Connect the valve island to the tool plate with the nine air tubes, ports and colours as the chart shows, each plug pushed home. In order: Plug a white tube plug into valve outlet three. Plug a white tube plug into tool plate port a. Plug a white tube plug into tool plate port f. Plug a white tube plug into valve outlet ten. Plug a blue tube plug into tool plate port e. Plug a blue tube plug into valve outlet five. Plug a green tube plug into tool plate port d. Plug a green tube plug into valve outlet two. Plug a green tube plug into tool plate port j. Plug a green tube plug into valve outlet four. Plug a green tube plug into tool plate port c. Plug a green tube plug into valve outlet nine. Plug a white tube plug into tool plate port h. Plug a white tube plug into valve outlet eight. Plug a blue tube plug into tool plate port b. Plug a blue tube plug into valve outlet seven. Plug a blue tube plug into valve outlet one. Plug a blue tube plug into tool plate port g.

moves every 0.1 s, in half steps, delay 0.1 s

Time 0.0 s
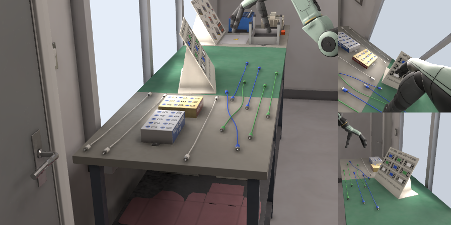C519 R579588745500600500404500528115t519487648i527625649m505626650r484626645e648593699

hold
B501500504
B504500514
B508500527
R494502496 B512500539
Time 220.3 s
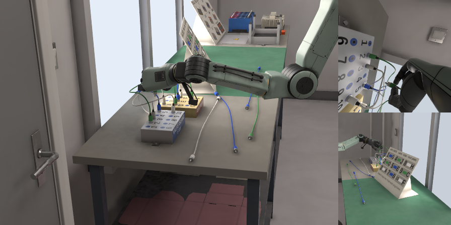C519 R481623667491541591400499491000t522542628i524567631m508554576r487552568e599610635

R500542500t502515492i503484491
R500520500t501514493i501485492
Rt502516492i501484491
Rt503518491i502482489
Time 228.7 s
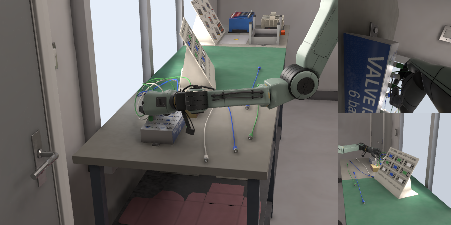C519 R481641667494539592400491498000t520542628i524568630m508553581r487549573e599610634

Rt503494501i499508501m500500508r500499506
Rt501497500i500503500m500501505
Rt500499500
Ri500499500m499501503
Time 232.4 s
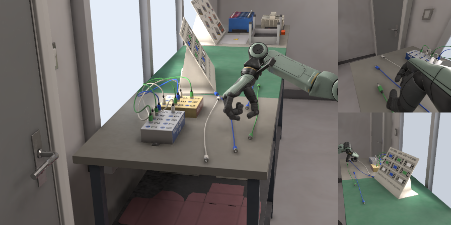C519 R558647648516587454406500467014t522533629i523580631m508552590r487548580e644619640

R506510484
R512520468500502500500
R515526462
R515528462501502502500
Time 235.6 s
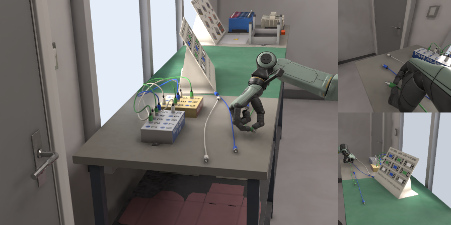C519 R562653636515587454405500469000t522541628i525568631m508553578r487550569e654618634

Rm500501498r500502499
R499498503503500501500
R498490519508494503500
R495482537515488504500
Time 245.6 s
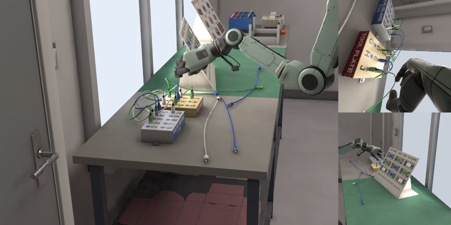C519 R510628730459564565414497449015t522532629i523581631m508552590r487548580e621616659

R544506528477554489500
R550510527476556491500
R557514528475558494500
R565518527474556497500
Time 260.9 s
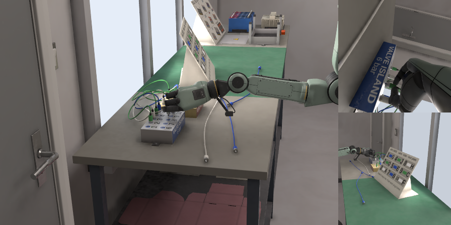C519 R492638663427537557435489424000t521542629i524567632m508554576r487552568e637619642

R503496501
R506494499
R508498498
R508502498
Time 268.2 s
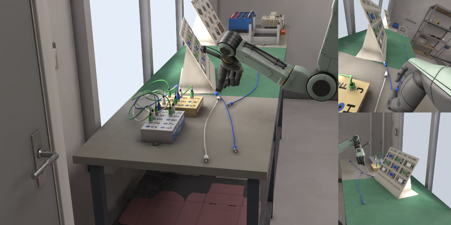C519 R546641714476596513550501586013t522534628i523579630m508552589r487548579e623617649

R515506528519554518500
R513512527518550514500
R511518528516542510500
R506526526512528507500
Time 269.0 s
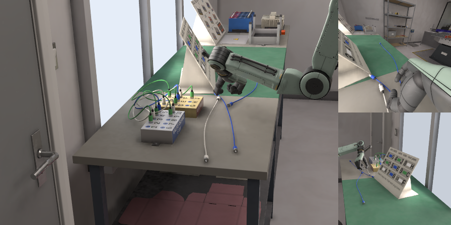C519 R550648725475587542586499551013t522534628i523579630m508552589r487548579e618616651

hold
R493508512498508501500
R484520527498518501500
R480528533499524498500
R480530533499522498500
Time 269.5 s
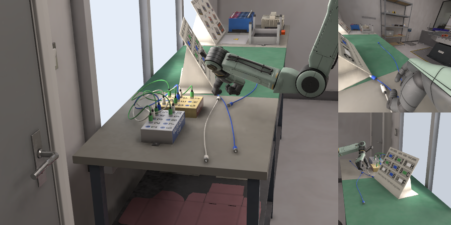C519 R548650728477587543589500546013t522534628i523579630m508552589r487548579e614615653

R484526527498516501500
R491524518498512501500
R494520511500508500500
R495518509
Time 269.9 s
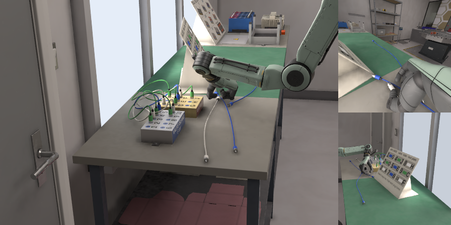C519 R545656734484588545595500533013t522534628i523579630m508552589r487548579e604611659

R497516504
R499510503
R498504501
R500502500
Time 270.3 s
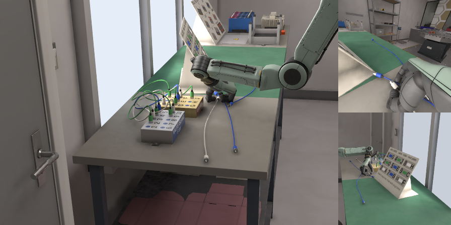C519 R544659736485588546595500531013t522534628i523579630m508552589r487548579e603610660

hold
R500502500500502500500t500501500i500499500
Rt500505500i501496500
hold
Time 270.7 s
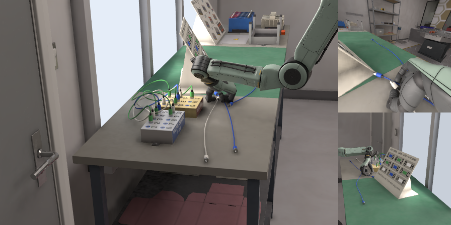C519 R544660736485588546595500531013t522534628i523579630m508552589r487548579e603610660

Ri500496500
Ri500496500
Rt499496500i500495500
hold
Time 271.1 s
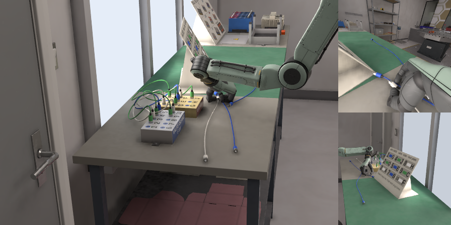C519 R544660736485588546595500531006t523538628i524575630m508552589r487548579e602610660

Ri500495500
Ri501495500
Ri501495500
Rt500499501i501495500
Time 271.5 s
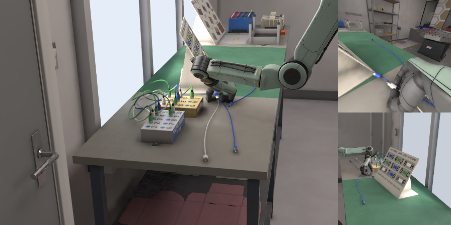C519 R544660736485588546595500531007t522535628i524569631m508552589r487548579e602610660

Ri500495500
Ri500495500
Ri501495499
Ri501494498
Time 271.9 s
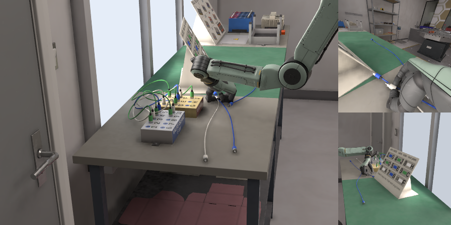C519 R544659736485588546595500531006t523534628i525565632m508552589r487548579e602610660

Rt500504499i501496497
Rt501511497i502490494m500500497r500500497
Rt501517493i503485489m500500496r500500496
R500500500t501517492i503482487
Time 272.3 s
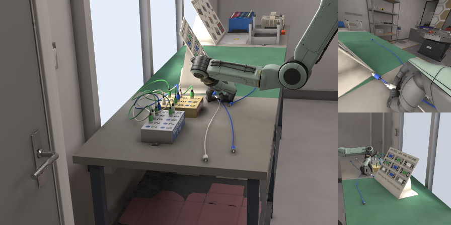C519 R544660736485588546595500531003t523536628i526564632m508552589r487548579e602610660

R500494500t502516493i503481487m500500496r500500497
R501486502t502514494i503482488m500500496r500500497
R501472502t502510496i503486492m500500496r500500497
R500464500t501507497i502490494m500500496r500501497
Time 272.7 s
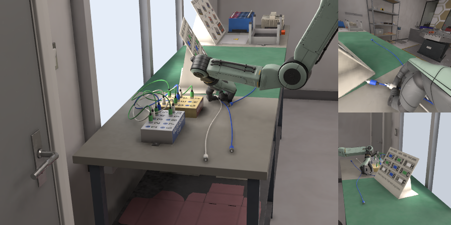C519 R544658736485588546595500531001t522538628i525563631m508552583r487548574e602610660

R500476500m500500496r500501497
Ri502489494m500500496r500501497
Rm500501497r500501497
hold
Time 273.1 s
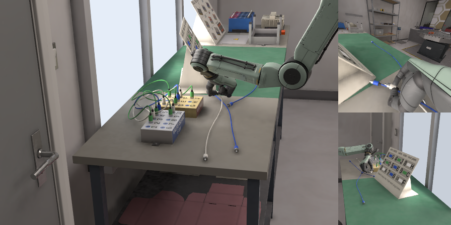C519 R544653736485588546595500531001t522538628i525564632m508552578r487550570e602610660

Rm500502499r499501498
Rm500501499r499502499
R499500498498498501500
R499500498496490500500
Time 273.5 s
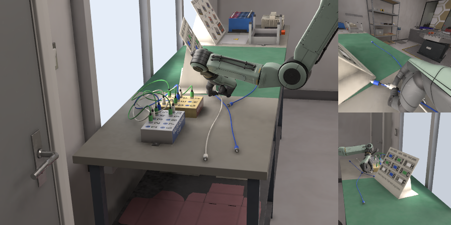C519 R544653736485588546595500531002t522538628i525564632m508554576r486551567e602610660

R501498497492480497500
R504494494487466495500
R506494493482454491500
R505494491482446489500
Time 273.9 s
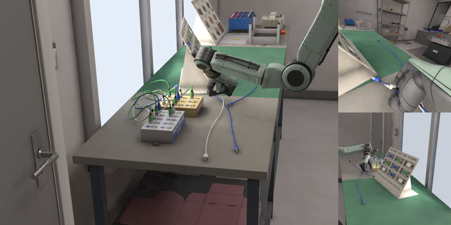C519 R544653735481591537589501545002t522538628i525564632m508554575r486552567e607612658

R503494492482442486500
R503494492483442483500i502489493
R502494490485442483500t502509496i503487492
R500494491489442481500t502511495i503486491
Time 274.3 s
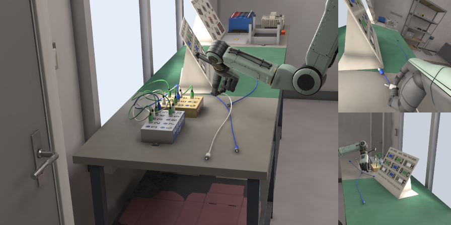C519 R545652732480597515562501579002t522538628i525564632m508554575r486552567e615615656

R500494491491442480500t502512494i503484489
R500494491492442479500t502514493i504483488
R500494491494442478500t503516492i504482487
R500494491498442477500t503517492i504481487
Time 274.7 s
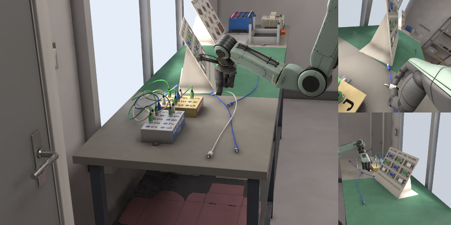C519 R546650729492600501521501598001t522538628i526563632m508554575r486552567e619616655

R499494489501442478500
R499494487503442479500i504482488
R499492489506442480500
R499494489509440481500
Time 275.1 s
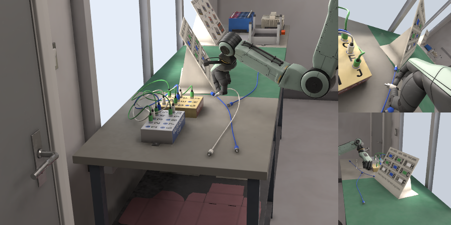C519 R546649727510599502476501597001t522538628i525563631m508554575r486552567e622617654

R499494487511442482500
R497492488514442482500
R496494486515442484500
R496492486516442488500
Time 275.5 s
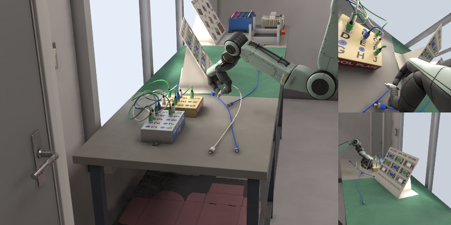C519 R546647725521596518436500577001t522538628i525563631m508554575r486552567e626618651

R495492485519442489500
R490488483521442492500
R484486481522442494500
R479484479524444495500
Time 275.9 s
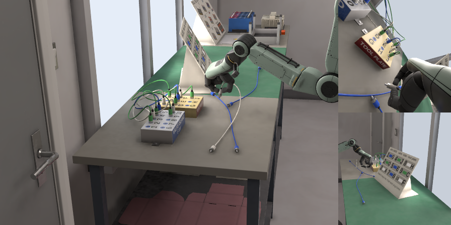C519 R544645722516590541408498540001t522538628i525563631m508554575r486552567e633619647

R475482479526444499500
R471480476527444501500
R466476474529444504500
R463476473526446508500
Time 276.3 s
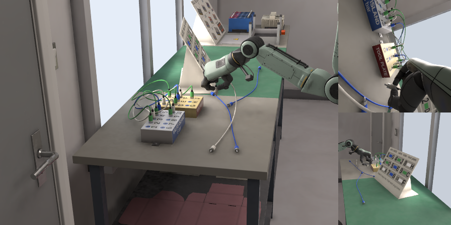C519 R538640718495579561400496497001t521538629i525563631m508554575r486552567e639619643

R464476475525448511500
R464476475524452513500
R461476474522454514500
R460476475521454517500t503518491i504481487
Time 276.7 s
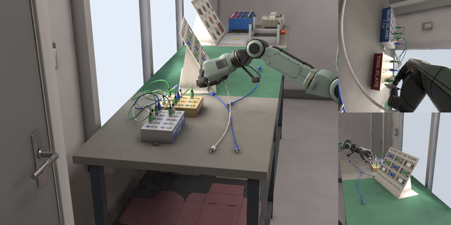C519 R528634712464564568410494458001t521538629i525563631m508554575r486552567e642619641

R458476476520454519500
R456482476517456518500
R457506485514464516500
R463528495510474513500
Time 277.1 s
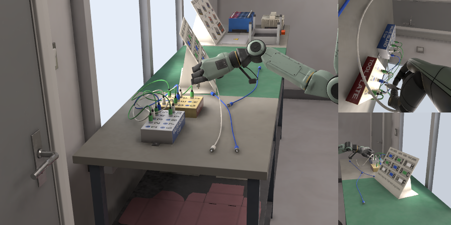C519 R518628706435547559430493429001t521538629i525563631m508554575r486552567e640619643

R475538503505484506500
R485532505501494502500t503517492
R493518503t503516493i504483489
Rt502511495i503486492r500500499
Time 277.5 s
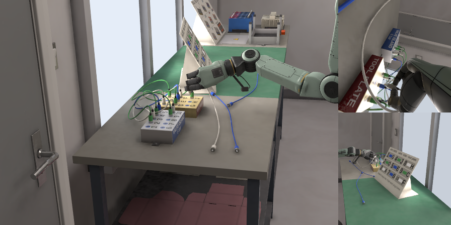C519 R511635706425540552440492420001t521538629i525563631m508554575r486552567e636619646

Rt502508497i502489494m500500499
hold
Rm501500500
Rt502509496m500500501r500500501
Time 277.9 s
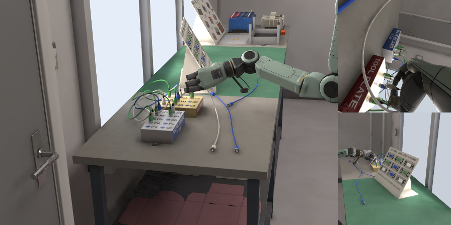C519 R511635706425540552440492420002t521538629i526563632m508554575r486552567e636619646

hold
hold
hold
R500508500493500510500
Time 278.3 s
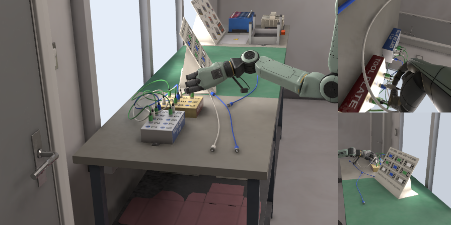C519 R511635706425540552440492420002t521538629i527563632m508554576r486552567e636619646

R498516501489500518500
R500520500491500518500t502510495i501488492
R501518502493502512500t502512494i501486491
R501514502t502511495i501487492
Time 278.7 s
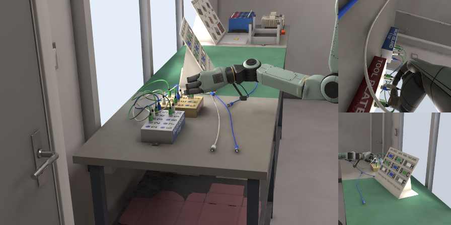C519 R511639706421535550442480421002t521538629i525563632m508554576r486552567e636619646

R500512500499500503500t503512495i503487492
R500512500t502509496i501489493
R500514500
hold
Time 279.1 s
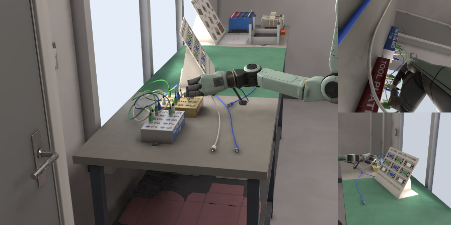C519 R511641706420534550442478422002t521538629i527563632m508554576r486552567e637619646

Rt503511496i500487492
Rt503512494i499485490
Rt504514493i501484489
Rt504516492i503483488
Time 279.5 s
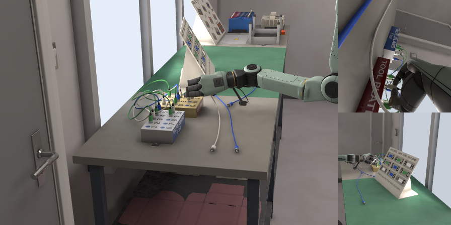C519 R511641706420534550442478422001t520538629i525563632m508554576r486552567e637619646

Rt505518491i504481486
R500510500
R500512500
Ri504481487
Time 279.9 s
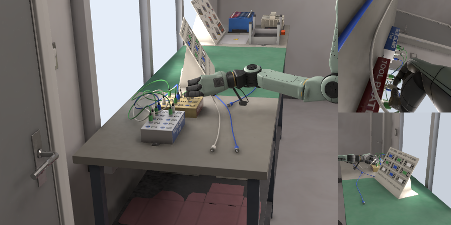C519 R511641706420534550442478422001t520538629i525563631m508554576r486552567e637619646

hold
hold
R499506498
R500500500
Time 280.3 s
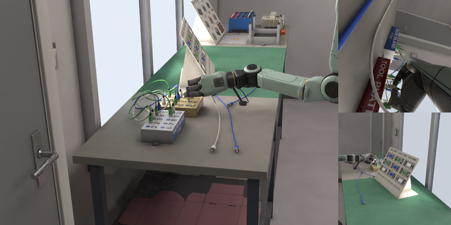C519 R511641706420534550442478422001t520538629i525563631m508554576r486552567e636619646

R500494500
R500492500
R503496501t503515494i503484490
R504502500t503510496i502488493m500500499r500500499
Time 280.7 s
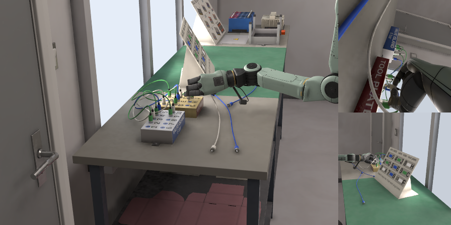C519 R511640706420534550442478422001t521538629i525563631m508554576r486552567e637619646

R504508500t503509496i502489493
R503510501
R500508500i501489493
Rt503511495i501487492m500500501r500500501
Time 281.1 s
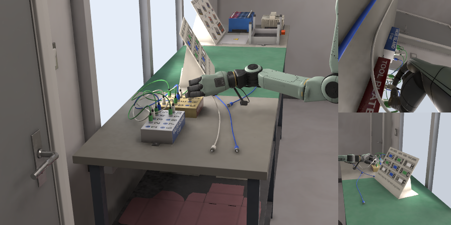C519 R512641706420534550442478422002t521538629i526563632m508554575r486552567e637619645

Rt503513494i501486491
Rt503515493i500484489
Rt504516492i501483488
Rt505518491i503482487
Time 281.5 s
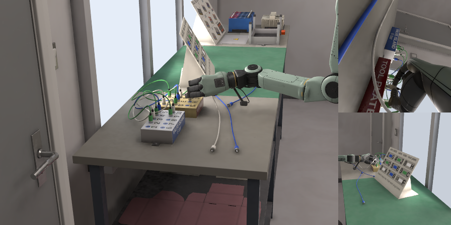C519 R512642706420534550442478422001t520538629i526563632m508554576r486552567e637619645

Rt505519491i504481487
hold
R496502497
R496504495
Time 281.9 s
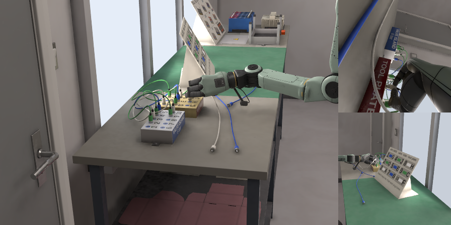C519 R512642706420534550442478422001t520538629i525562632m508554576r486552567e637619645

R496508495
R496516497
R499522498
R500526500
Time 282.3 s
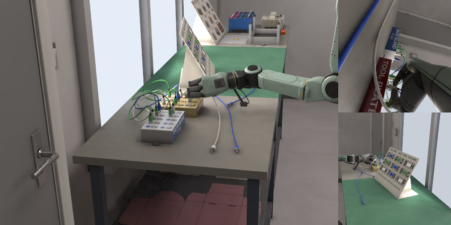C519 R512642706420534550442478422001t519538629i525563632m508554576r486552567e637619646

R500530500
R497532499
hold
R500526500
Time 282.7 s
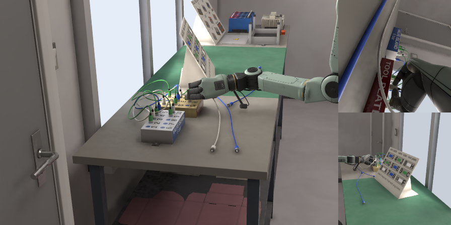C519 R511644706420533550442478422001t518539629i525563632m508554576r486552567e636619646

hold
hold
R500512500
R501502502t505513494i503484490
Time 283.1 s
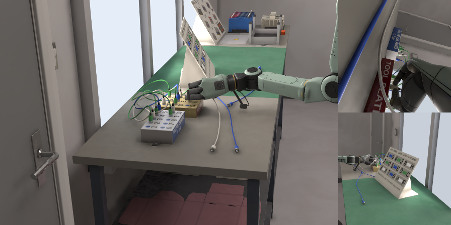C519 R511644706420534550442478422001t517539629i525563632m508554576r486552567e636619646

R502500504t501505498i501494497
Rt499500500i499500500
Ri499501500
Rt500499500
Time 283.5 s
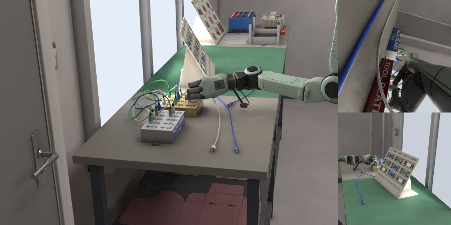C519 R512644706420535550442478422002t517538629i525565633m508554576r486552567e637619646

Rt500498499i500500499
Rt500496499i500502499
R501500502t501494500i499507499m500499504r500498503
Rt503495500i499512498m500498508r501497507
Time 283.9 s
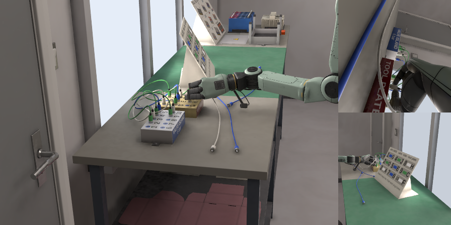C519 R512644707420534550442478422007t517535628i524567632m508554576r486552568e637619646

Rt504499500m500498509r501497508
Rt503502500i499504499m500500507r500499507
Rt502503500i500499500m500500506r500500505
Rt501503500
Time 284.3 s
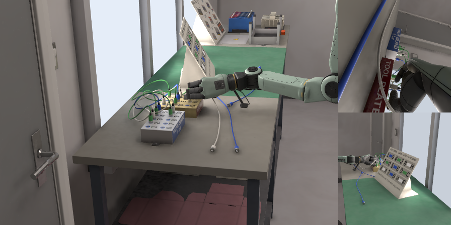C519 R512644707420534550442478422013t521533628i523577630m508552586r486549577e637619646

Rt501503500r500500502
R502496499
R512486492
R522474485
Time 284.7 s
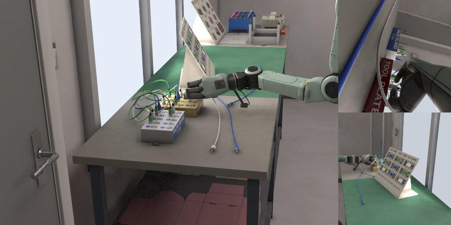C519 R512643706420534550442478422009t522536628i524576630m508552589r486549579e637619646

R534462478499500498500
R540460472498500496500
R534480473493502490500
R523504474488504479500t500497500i500503500
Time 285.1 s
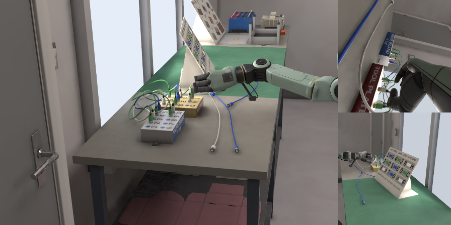C519 R520636701421537549441479422008t522536628i524576630m508552589r486549579e643619640

R519524469481504469500
R517538466474506464500
R516542459471508461500
R516540455468512460500
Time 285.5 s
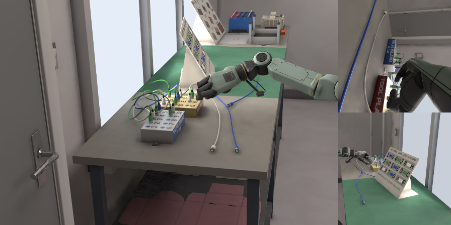C519 R525643694436562544433482428013t522534628i524579630m508552589r486549579e645619638

R513534448465514459500
R510526440464516461500
R505518436463520464500
R501508427462522467500
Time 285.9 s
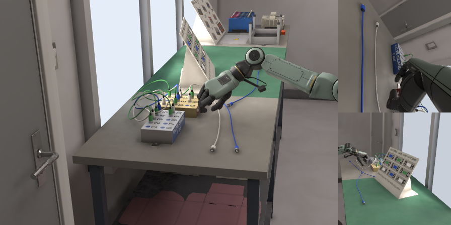C519 R529651681463588531420488441013t522534628i523579630m508552589r486549579e644619640

R499498421462524471500
R494488417461528474500
R495484414458532476500
R494480412454534477500
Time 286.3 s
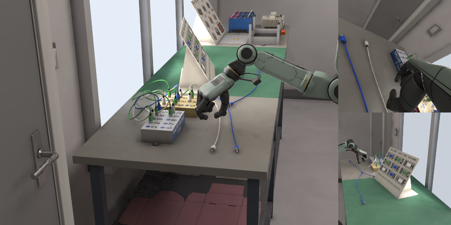C519 R530651662489599508408493462013t522534628i523579630m508552589r486549579e640619642

R494478412451534481500
R495476414451534485500
R496476416451536490500
R498484424455534494500
